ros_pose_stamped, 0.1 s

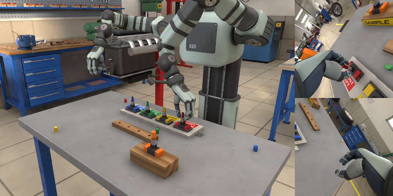R 431 -349 154, 0 1 -100, 97 26 0, 22, tips 12 22 104, 20 56 105, 5 57 105, -8 34 55. L 410 108 61, 0 -1 -100, -11 -99 0, 18, tips 13 -24 104, 20 -55 105, 6 -55 105, -8 -34 55. Base. Camera 1074 538 411, -70 -63 -34, -67 74 0
right_pose: {position: {x: 0.4306, y: -0.3491, z: 0.1537}, orientation: {x: -0.610, y: -0.793, z: -0.002, w: 0.004}}
right_gripper: {position: 0.0218}
right_thumb: {thumb_x: 0.0121, thumb_y: 0.0222, thumb_z: 0.1043}
right_index: {index_x: 0.0196, index_y: 0.0563, index_z: 0.1049}
right_middle: {middle_x: 0.0052, middle_y: 0.0568, middle_z: 0.1050}
right_ring: {ring_x: -0.0085, ring_y: 0.0336, ring_z: 0.0550}
left_pose: {position: {x: 0.4098, y: 0.1079, z: 0.0611}, orientation: {x: 0.998, y: -0.057, z: 0.002, w: 0.003}}
left_gripper: {position: 0.0185}
left_thumb: {thumb_x: 0.0126, thumb_y: -0.0237, thumb_z: 0.1044}
left_index: {index_x: 0.0202, index_y: -0.0546, index_z: 0.1054}
left_middle: {middle_x: 0.0056, middle_y: -0.0548, middle_z: 0.1050}
left_ring: {ring_x: -0.0084, ring_y: -0.0336, ring_z: 0.0551}
base: {forward: 0.0000, left: 0.0000, turn_left: 0.000}

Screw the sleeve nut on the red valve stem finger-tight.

right_pose: {position: {x: 0.4310, y: -0.3490, z: 0.1535}, orientation: {x: -0.610, y: -0.793, z: -0.001, w: 0.004}}
right_thumb: {thumb_x: 0.0118, thumb_y: 0.0216, thumb_z: 0.1043}
right_index: {index_x: 0.0201, index_y: 0.0565, index_z: 0.1048}
right_middle: {middle_x: 0.0052, middle_y: 0.0572, middle_z: 0.1050}
right_ring: {ring_x: -0.0085, ring_y: 0.0335, ring_z: 0.0546}
left_pose: {position: {x: 0.4094, y: 0.1078, z: 0.0617}, orientation: {x: 0.996, y: -0.093, z: 0.000, w: 0.000}}
left_gripper: {position: 0.0092}
left_thumb: {thumb_x: 0.0126, thumb_y: -0.0287, thumb_z: 0.1044}
left_index: {index_x: 0.0202, index_y: -0.0495, index_z: 0.1054}
left_middle: {middle_x: 0.0056, middle_y: -0.0498, middle_z: 0.1050}
left_ring: {ring_x: -0.0084, ring_y: -0.0336, ring_z: 0.0550}
base: {forward: 0.0001, left: 0.0000, turn_left: 0.000}
